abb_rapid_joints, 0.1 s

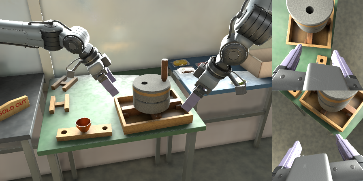R joints -49 72 -79 114 52 -2 11, -101 -298 907, 33 33 -89, 72 -69 1, 94. L joints 17 29 -97 116 -18 -53 23, 75 -70 895, -3 -50 -86, -100 7 -1, 82. Torso joints 597. Base. Camera -728 40 1346, 84 -20 -51, -25 -97 -2
T_ROB_R: MoveAbsJ [-49.2,71.9,-79.1,113.8,52.3,-2.3,10.8], vmax, fine, tool0;
T_ROB_R: g_MoveTo 94.0;
T_ROB_L: MoveAbsJ [17.1,29.3,-96.9,116.0,-17.5,-52.9,22.5], vmax, fine, tool0;
T_ROB_L: g_MoveTo 81.7;
Set_torso [596.7];
Set_base [0.0,0.0,0.0];

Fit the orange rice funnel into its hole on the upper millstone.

T_ROB_R: MoveAbsJ [-49.2,71.8,-79.1,113.7,52.3,-2.3,10.8], vmax, fine, tool0;
T_ROB_L: MoveAbsJ [18.6,36.5,-101.0,116.4,-13.0,-46.7,17.3], vmax, fine, tool0;
Set_base [0.1,0.0,0.0];
